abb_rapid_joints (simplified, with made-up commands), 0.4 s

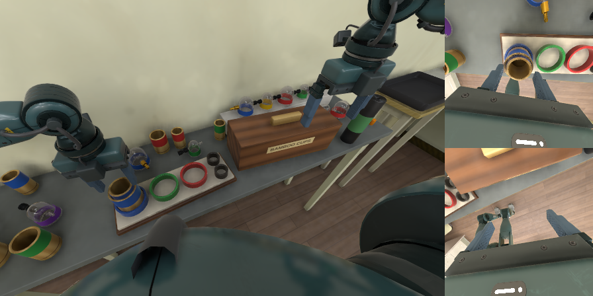R joints -16 113 28 120 -65 88 -140, 348 -339 252, 0 0 -100, -2 -100 0, 110. L joints 89 48 -90 120 -91 90 -107, 384 164 131, 0 0 -100, 1 -100 0, 62. Torso joints 416. Base. Camera 106 -21 493, 65 -18 -74, -26 -96 0
T_ROB_R: MoveAbsJ [-15.6,112.8,28.1,120.0,-65.3,88.3,-140.4], v10, fine, tool0;
T_ROB_R: g_MoveTo 110.0;
T_ROB_L: MoveAbsJ [89.4,47.6,-89.7,120.0,-90.5,89.9,-106.9], v10, fine, tool0;
T_ROB_L: g_MoveTo 62.3;
Set_torso [416.2];
Set_base [0.0,0.0,0.0];

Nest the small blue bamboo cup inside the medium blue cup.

T_ROB_R: MoveAbsJ [-15.6,112.9,28.1,120.0,-65.3,88.2,-140.4], v10, fine, tool0;
T_ROB_L: MoveAbsJ [94.7,52.3,-84.7,116.4,-83.6,96.5,-111.8], v200, fine, tool0;
T_ROB_L: g_MoveTo 58.1;
Set_base [-0.1,0.1,0.0];
